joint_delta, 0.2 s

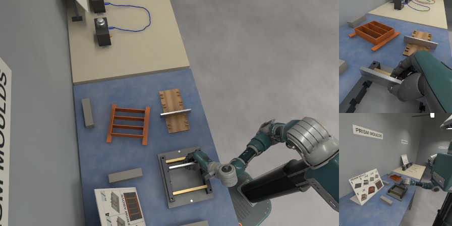R joints -24 12 4 124 -38 -89 122, 332 -376 111, 50 -26 -83, -37 -93 7, 4, tips 15 36 124, 20 56 125, 4 55 125, -12 54 121, -27 59 109. Torso joints 885. Base. Camera 645 -264 1294, -32 -28 -91, -78 61 8

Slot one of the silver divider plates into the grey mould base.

R508495484484488501512496t501520492i500488495m501491495r500499500l500500500 B500500500
